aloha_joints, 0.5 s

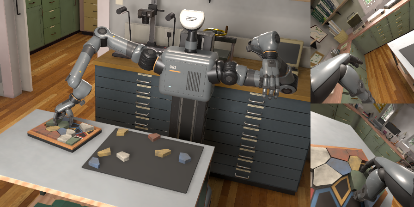R joints 74 114 -102 107 -122 53 -89, 426 -558 35, 1 -2 -100, 46 -89 2, 36, tips 16 9 124, 26 79 126, 6 45 64, -14 43 57. L joints -14 84 64 134 91 -108 48, 370 401 384, 0 0 -100, -96 -29 0, 96, tips 17 13 122, 29 -106 123, 6 -107 125, -18 -107 121. Torso joints 605. Base. Camera 1947 373 990, -87 -25 -42, -30 95 6
[-0.239, 1.462, 1.118, 2.335, 1.593, -1.882, 0.845, 1.00, 0.017, 0.013, 0.122, 0.029, -0.106, 0.123, 0.006, -0.107, 0.125, -0.018, -0.107, 0.121, 1.290, 1.995, -1.772, 1.876, -2.136, 0.919, -1.552, 0.38, 0.016, 0.009, 0.124, 0.026, 0.079, 0.126, 0.006, 0.045, 0.064, -0.014, 0.043, 0.057, 0.605, 0.000, 0.000, 0.000]

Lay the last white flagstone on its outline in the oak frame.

[-0.239, 1.463, 1.118, 2.334, 1.593, -1.882, 0.846, 1.00, 0.017, 0.013, 0.122, 0.029, -0.106, 0.123, 0.006, -0.107, 0.125, -0.018, -0.107, 0.121, 1.310, 2.046, -1.728, 1.902, -2.088, 0.961, -1.618, 0.48, 0.017, 0.004, 0.124, 0.027, 0.087, 0.125, 0.006, 0.045, 0.070, -0.014, 0.042, 0.062, 0.605, 0.000, 0.000, 0.000]
